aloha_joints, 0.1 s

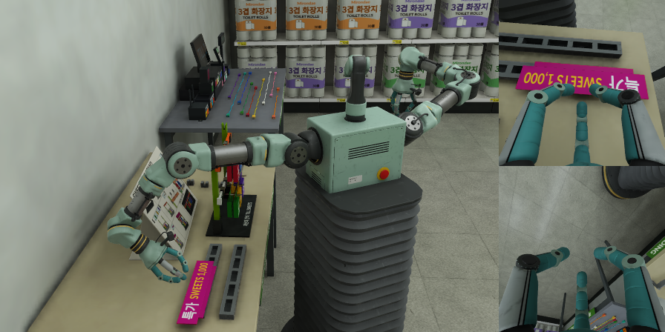R joints 136 72 -122 96 146 -120 -3, 423 -477 315, 4 5 -100, 43 90 6, 44, tips 0 -30 147, 26 15 147, -26 15 146. L joints -5 100 -87 60 -164 -99 -43, -25 630 80, -28 -65 -70, -93 -1 38, 27, tips 0 22 146, 18 -11 147, -19 -11 147. Torso joints 344. Base. Camera -1264 816 1052, 85 -29 -44, -34 -94 -3
[-0.083, 1.744, -1.520, 1.047, -2.863, -1.734, -0.757, 0.19, 0.000, 0.022, 0.146, 0.018, -0.011, 0.147, -0.019, -0.011, 0.147, 2.370, 1.264, -2.135, 1.668, 2.554, -2.095, -0.048, 0.31, 0.000, -0.030, 0.147, 0.026, 0.015, 0.147, -0.026, 0.015, 0.146, 0.344, 0.000, 0.000, 0.000]

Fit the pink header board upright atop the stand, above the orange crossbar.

[-0.237, 1.702, -1.379, 1.019, -2.886, -1.696, -0.836, 0.20, 0.000, 0.021, 0.146, 0.019, -0.011, 0.147, -0.019, -0.011, 0.147, 2.371, 1.264, -2.135, 1.668, 2.555, -2.095, -0.047, 0.31, 0.000, -0.030, 0.147, 0.026, 0.015, 0.146, -0.026, 0.016, 0.147, 0.344, 0.000, 0.000, -0.001]
